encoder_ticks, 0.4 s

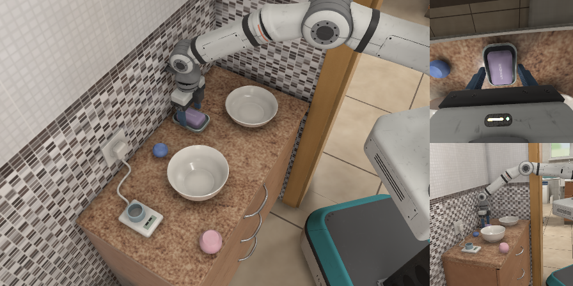R joints -59 74 51 0 55 14, 433 616 35, 0 0 -100, 71 -71 0, 72. Torso joints 492. Camera -324 724 902, 58 -14 -80, -24 -97 0
1380,2886,2628,2048,2679,2205,72,492

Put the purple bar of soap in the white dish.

1380,2893,2623,2048,2676,2205,45,492
